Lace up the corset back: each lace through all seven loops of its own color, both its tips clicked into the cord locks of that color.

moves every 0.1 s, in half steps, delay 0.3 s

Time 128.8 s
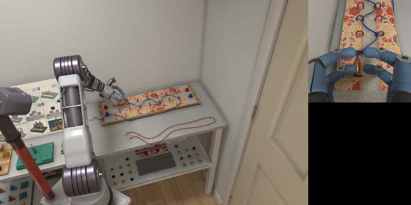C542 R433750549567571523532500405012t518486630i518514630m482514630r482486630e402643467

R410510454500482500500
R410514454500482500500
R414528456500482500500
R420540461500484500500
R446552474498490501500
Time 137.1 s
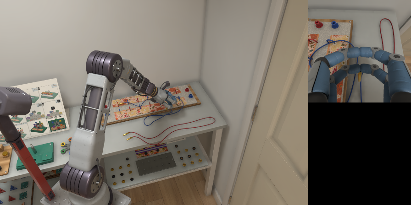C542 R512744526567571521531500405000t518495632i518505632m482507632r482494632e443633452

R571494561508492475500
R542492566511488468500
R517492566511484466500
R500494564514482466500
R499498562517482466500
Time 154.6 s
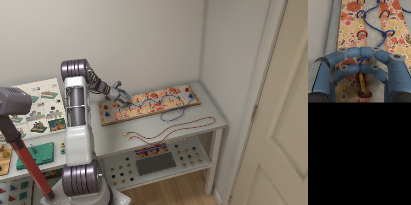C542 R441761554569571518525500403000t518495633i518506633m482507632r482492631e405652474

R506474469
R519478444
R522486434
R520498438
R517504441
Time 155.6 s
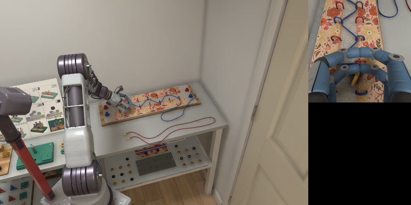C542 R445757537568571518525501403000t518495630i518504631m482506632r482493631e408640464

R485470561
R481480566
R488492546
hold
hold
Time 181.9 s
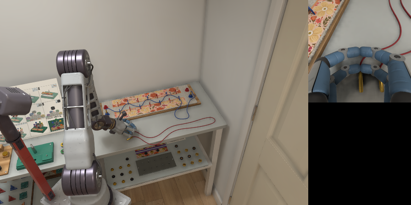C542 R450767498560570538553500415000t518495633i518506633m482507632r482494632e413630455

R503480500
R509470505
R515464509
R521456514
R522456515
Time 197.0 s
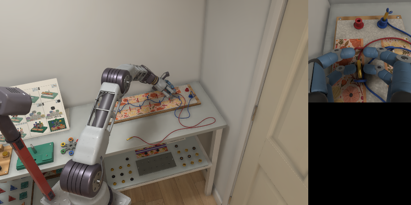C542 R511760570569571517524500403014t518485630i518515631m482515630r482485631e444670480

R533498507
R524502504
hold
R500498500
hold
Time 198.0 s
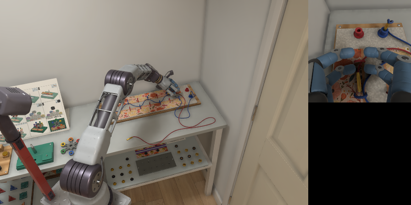C542 R518759571569571517524500403014t518485630i518515631m482515630r482484631e447673480

Rt500503500i500495500m500495500r500505500
R500502500t500503500i500495500m500495500r500505500
Rt500504500i500495500m500495500r500505500
Rt500504500i500495500m500495500r500506500
Rt500505500i500494499m500494499r500506499
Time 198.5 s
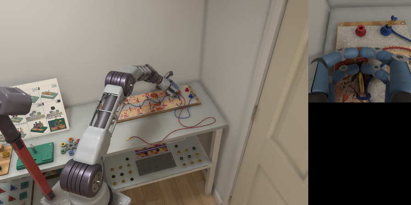C542 R517761573569571517524500403000t518492630i518507630m482508631r482492631e447675481

Rt500505499m500498498r500501498
Rt500506498r500501498
Rt500504497i500492495m500493496r500508496
Rt500511491i500482486m500483489r500518489
Rt500518484i500472475m500473478r500528478
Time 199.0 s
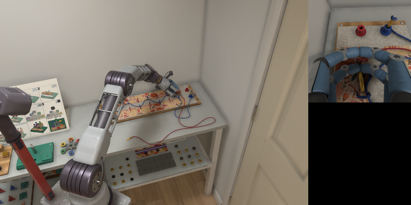C542 R517761572569571518524501403000t518494632i518505633m482507633r482493633e446675481

Rt500522479i500467467m500468469r500533469
R500500500t500521481i500468469m500468470
R499488498
R498476497r500532470
R501462494
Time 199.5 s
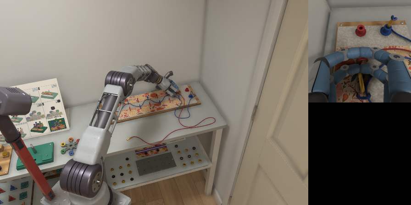C542 R517761572569571517524501403000t518496631i518505631m482506631r482493631e447675481

R504460486
R513464464
R518478442
R521490424
R521502414
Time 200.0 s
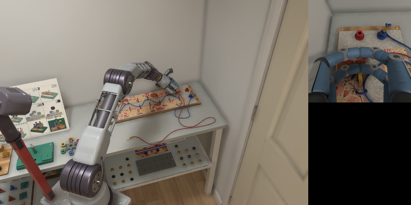C542 R517756572569571517524500403000t518496631i518505631m482506631r482494631e446670479

R521510414
R517512428
R506502469
R496488514
R490482542
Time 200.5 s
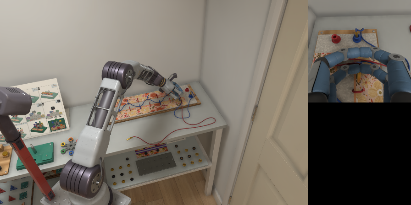C542 R522753552569571518524501403000t518496631i518505631m482506631r482494631e449654470

R488484546
R491494530
hold
R501498502
hold
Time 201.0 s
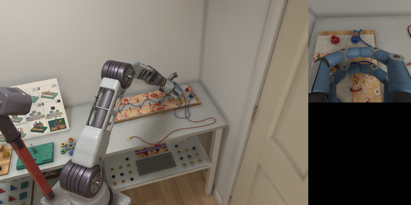C542 R521751554569571517524500403000t518496631i518505631m482506631r482494631e448655470

hold
hold
hold
hold
hold
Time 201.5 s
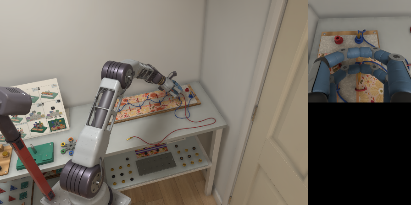C542 R521750556569571517524500403000t518496631i518505631m482506631r482494631e448655471

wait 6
R492504493
R483506488
R476508489
R474510493
R481514495
R490518497
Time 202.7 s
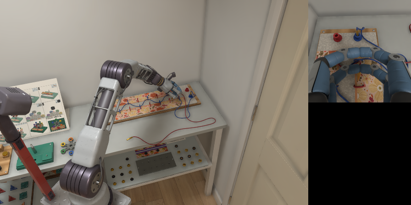C542 R519751554569571517524500403000t518496631i518505631m482506631r482494631e447654470

R506520501
R512520503
R511520504
R502520503
R487516500
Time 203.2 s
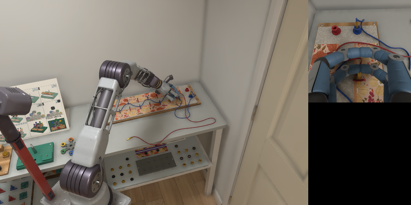C542 R516755553569571517524500403000t518496631i518505631m482506631r482494631e446655471

R478510497m500469471r500532471
R479506499t500514487i500476479m500476480r500524479
R489508499t500500496i500495493m500494493r500506493
Rt500490500i500509499m500508499r500492499
R499504498t500490501i500512500m500510499r500490499
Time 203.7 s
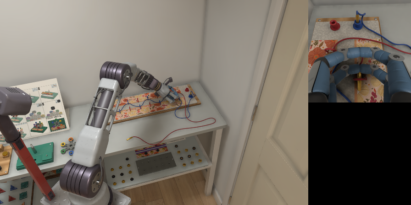C542 R514759554568571517524500403000t518496631i518505631m482506631r482494631e446657472

Rm500511501r500489501
R500498500m500506501r500495501
R500482503m500502501
R500468503m500499500r500501500
R489466499m500499500
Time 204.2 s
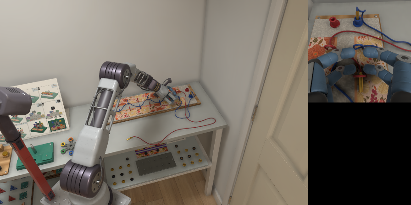C542 R513760553568571517524500403014t518485631i518515630m482516630r482484630e445657473

R475478494
R468494492
R471510492
R482512494
hold
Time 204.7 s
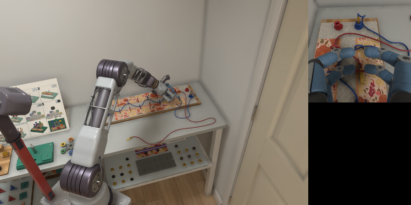C542 R510754553568571518524501403016t518484631i518516630m482516630r482484630e443653471

hold
hold
R500510497
R501520494t500502500i500498500m500498500r500501500
R501526494t500505500i500495500m500495500r500505500
R500522497
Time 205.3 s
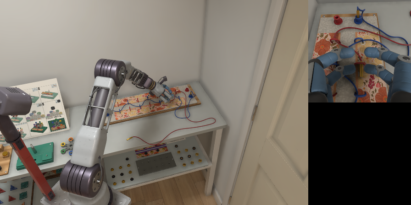C542 R507756552568571517524500403016t518484631i518516630m482516630r482484630e441652471

R500516500t500504500i500495500m500495500r500505500
Rt500503500i500495500m500495500r500505500
Rt500503500i500495500m500495500r500505500
Rt500504500i500495500m500495500r500505500
Rt500504500i500496500m500500499r500500499
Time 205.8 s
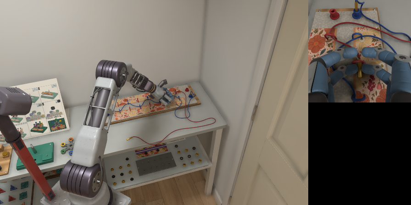C542 R507761551568571517524500403005t518490631i518511631m482511631r482489630e442655472

Rt500500499i500499500m500498499r500502499
Rt500500498i500497498m500495497r500504497
hold
Rt500509494i500487490m500484490r500516490
R500498500t500512492i500483487m500480486r500520486
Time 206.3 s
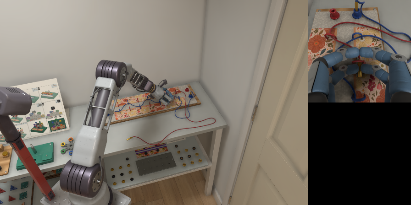C542 R507761551568571517524500403000t518493631i518507631m482509631r482491631e442655472

R497492500t500507496i500489493m500485491r500515491
R493484498t500501499i500496498m500491495r500509495
R482486497t500498500i500501500m500496498r500505498
R473494496t500498500
R468502495499498498500
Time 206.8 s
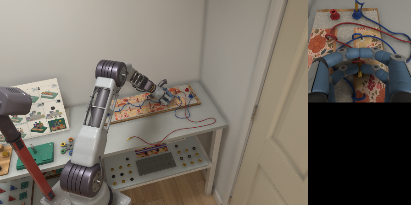C542 R507760551568571517524500403000t518494629i518505629m482509631r482491631e442654472

R472504494
R483506498t500498500i500502500m500499498r500502498
R496510501t500495501i500507501m500503499r500497499
Rt500493501i500510501m500507499r500494499
Rm500507500r500493500
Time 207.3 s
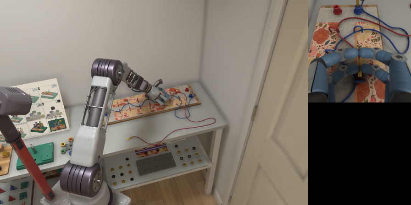C542 R501759550569571518525500403000t518491629i518506629m482509631r482491631e438652471

R500500500
R502500499r500498500
R508496501
R517492505
R527494509
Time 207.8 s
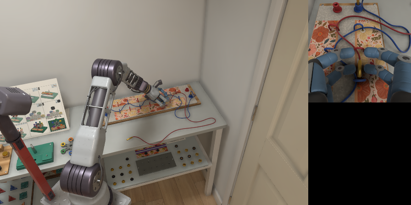C542 R500760550569571518525500403015t518484630i518516630m482516630r482484631e438652472

R532498511
R523500507
R510500503
hold
hold
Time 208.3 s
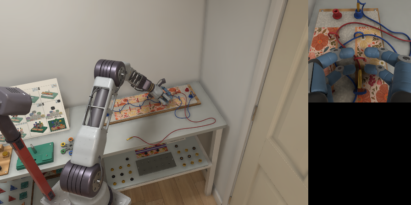C542 R506759552569571517525500403016t518484630i518516630m482516630r482484630e441654472

R500506500t500504500i500497500m500497500r500503500
R500512497t500506500i500495500m500495500r500505500
R500510497
R499504498t500504500i500495500m500495500r500505500
Rt500503500i500495500m500495500r500505500
Rt500503500i500495500m500495500r500505500
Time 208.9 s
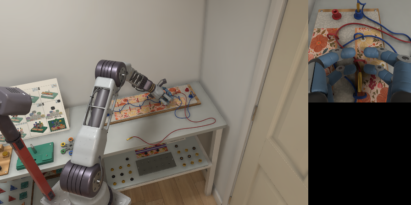C542 R506760552569571518525500403013t518486631i518515630m482515630r482485630e442655472

Rt500503500i500495500m500495500r500505500
Rt500504500i500495500m500495500r500505500
Rt500504500i500495500m500495500r500505500
Rt500505500i500494500m500494499r500506499
Rt500506499i500494499m500498498r500502498
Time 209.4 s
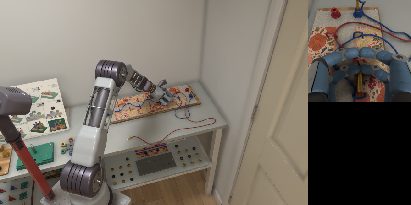C542 R506761551569571518525500403000t518492631i518508630m482508631r482493631e442655472

Rt500502498i500497497m500496497r500504497
Rt500508494i500488492m500487492r500513492
Rt500515488i500477482m500477483r500523483
R500490500t500521481i500469471m500468471r500532471
R497478500t500522479i500467468m500466467r500534467
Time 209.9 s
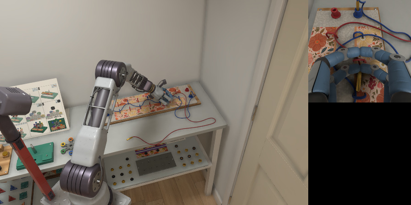C542 R506761552569571518525500403000t518495633i518506633m482507632r482494632e442655472

R497464505t500522480i500468469
R497460515t500521481i500468470
R493466536
R488478556
R483494575
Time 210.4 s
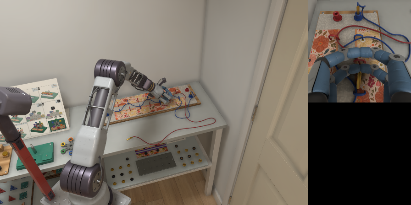C542 R506758552569570518525500403000t518496631i518505631m482506632r482494632e441652471

R478504584
R475514584
R481514569
R491502527
R503486485
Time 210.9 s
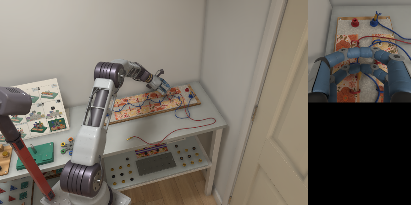C542 R502752567569571517525500403000t518496631i518505631m482506632r482494632e438661477

R513478459
R512486454
R506492469
hold
R502500499
